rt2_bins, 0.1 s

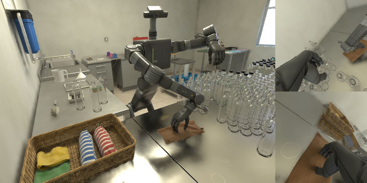R 456 -161 18, -1 -2 -100, -25 -97 2, 45, tips 15 16 124, 21 76 125, 4 77 126, -13 78 122, -27 80 109. L 429 148 393, 0 0 -100, -90 43 0, 31, tips 15 -24 124, 21 -70 125, 4 -70 125, -12 -70 122, -28 -72 109. Base. Camera 944 -806 604, -77 52 -38, 57 82 -4

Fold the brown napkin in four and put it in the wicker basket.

0 128 128 127 128 128 128 134 128 128 128 128 128 128 128 128 128 128 128 128 128 128 128 128 128 128 128 128 128 174 128 128 128 128 128 128 128 128 128 128 128 128 128 128 128 128 128 128
